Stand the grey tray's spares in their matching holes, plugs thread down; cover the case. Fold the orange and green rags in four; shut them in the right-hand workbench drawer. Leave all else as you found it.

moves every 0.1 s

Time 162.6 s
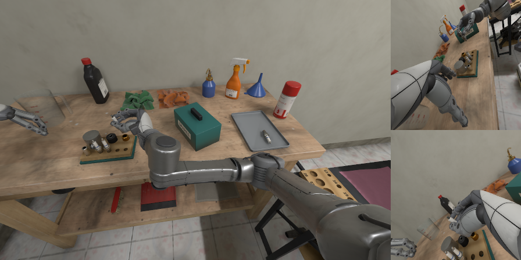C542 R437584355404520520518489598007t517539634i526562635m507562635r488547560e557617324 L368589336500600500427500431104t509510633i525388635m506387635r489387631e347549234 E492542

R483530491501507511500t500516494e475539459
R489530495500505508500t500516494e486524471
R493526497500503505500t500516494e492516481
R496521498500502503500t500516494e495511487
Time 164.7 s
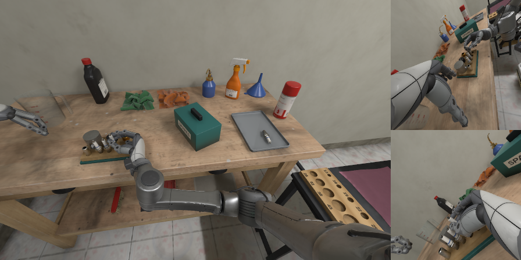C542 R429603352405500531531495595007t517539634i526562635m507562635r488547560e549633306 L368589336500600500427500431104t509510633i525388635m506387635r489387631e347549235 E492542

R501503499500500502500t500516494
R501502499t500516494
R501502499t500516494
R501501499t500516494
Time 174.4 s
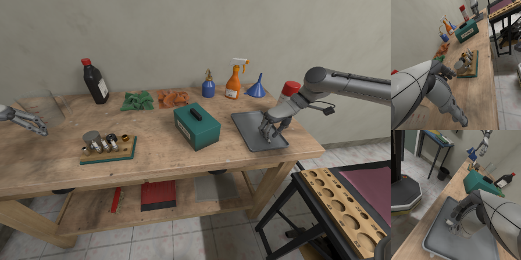C542 R578615370500600500401500489018t516533634i525567636m506568636r489543571e640545301 L367589336500600500427500431104t509510633i525388635m506387635r489387631e346549234 E492542

R499506500500503500500
R499507500500503500500
R499508499500503500500
R500507499
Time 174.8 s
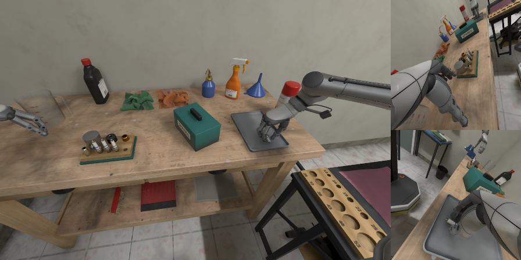C542 R577618371500600500400500493018t516533634i525567636m506568636r489543571e640547301 L367589336500600500427500431104t509510633i525388635m506387635r489387631e346549234 E492542

R500505499500502500500e499499501
R500503499
hold
hold
Rt500502500i500497500m500498500
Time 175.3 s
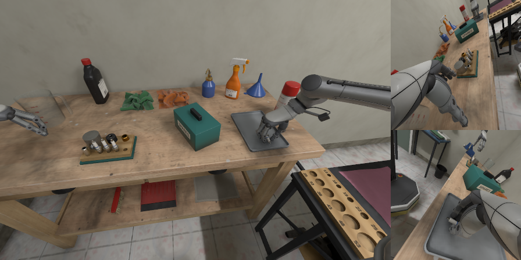C542 R577620371500600500400500495018t516533634i525567636m506568636r489543571e640546301 L367589336500600500427500431104t509510633i525388635m506387635r489387631e346549234 E492542

Rt501505500i500493500m500494500
hold
Rt501505500i500493499m500494499
Rt500500499i500497499m500494500
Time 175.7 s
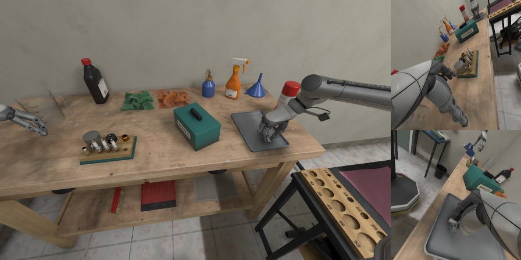C542 R577620371500600500400500495009t516536635i526561636m507562636r489543571e640546301 L367589336500600500427500431104t509510633i525388635m506387635r489387631e346549234 E492542

R500500499t500505499i500496499m500498499
Rt501512496i499494498m500496498r500500498
Rt502520494i498492497m500495496r500500497
Rt502519493m500493496r500500497
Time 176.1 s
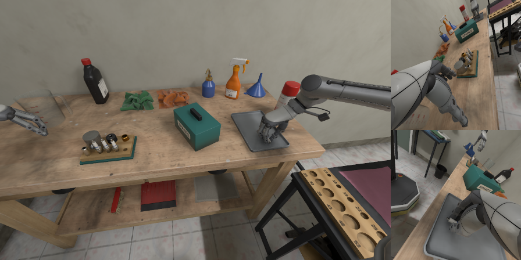C542 R577620371500600500400500495007t516538634i525560636m507561635r489543569e640546301 L367589336500600500427500431104t509510633i525388635m506387635r489387631e346549234 E492542

Rt502518494i498491497m499492496r500500497
Rt502518494r500500497
Rt502517494r500500497
Rt502517494r500500497
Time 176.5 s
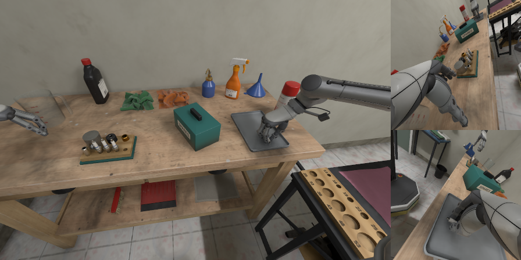C542 R577620371500600500400500495007t516538634i525560636m506561635r489544565e640546301 L367589336500600500427500431104t509510633i525388635m506387635r489387631e346549234 E492542

Rt502517494r500501497
R501498499t502517494r500501497
R501496499t502517494r500501497
R500494499t501517494i498490496r500501498
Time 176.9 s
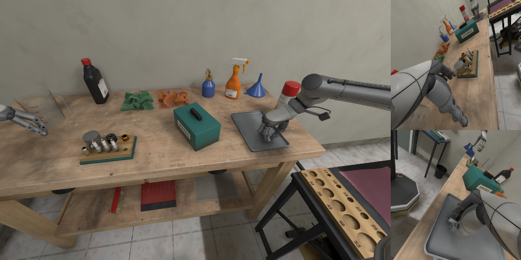C542 R577619371500600500400500495007t516538634i525560636m506561635r489545562e640546301 L367589336500600500427500431104t509510633i525388635m506387635r489387631e346549234 E492542

R500494499t501517494
R500493499t501517494r500502499
R500491499t501518494
R500491499t501518494
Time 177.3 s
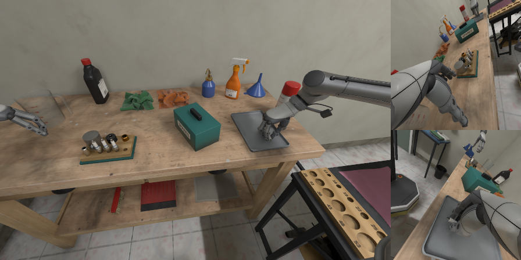C542 R577616371500600500400500495006t516538634i525560636m506561635r489547560e640545301 L367589336500600500427500431104t509510633i525388635m506387635r489387631e346549234 E492542

R501492499t501517494
R501495499t501518494
R500497499t501518494
Rt501518494
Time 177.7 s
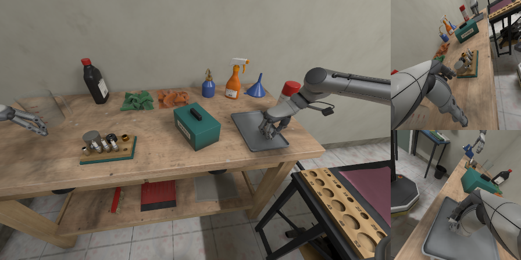C542 R577615371500600500400500495007t516538634i525560636m506561635r489547560e640544300 L367589336500600500427500431104t509510633i525388635m506387635r489387631e346549234 E492542

Rt501518494
R500498499t501518494
R500493499t501518494
R500486499t501518494
R498479500500502500500t501518494m500493497
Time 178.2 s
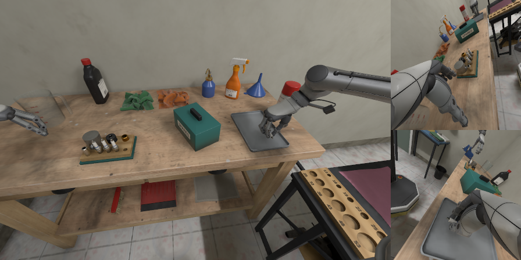C542 R577612371500600500400500494007t516538634i525560636m506561635r489547560e641543300 L367589336500600500427500431104t509510633i525388635m506387635r489387631e346549234 E492542

R493473501500504500500t501518494
R484470504500507500500t501518494
R474468507500510500500t501518494
R469469509500511501500t501518494e491491512
